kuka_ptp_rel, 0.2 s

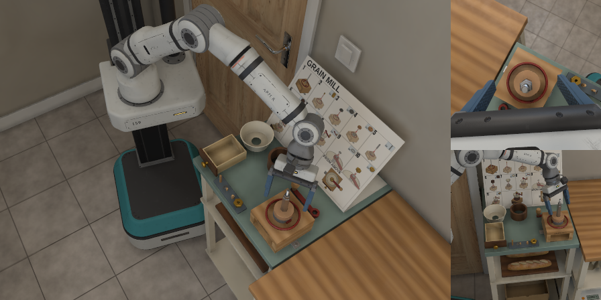R joints -35 45 74 -29 58 -89, 661 314 165, 32 -28 -91, -65 -76 1, 103. Torso joints 545. Base. Camera 1183 -17 1224, -56 17 -81, 28 96 0

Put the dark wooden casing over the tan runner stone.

PTP_REL {A1 -0.19, A2 -1.25, A3 -0.87, A4 0.59, A5 1.94, A6 -1.01}
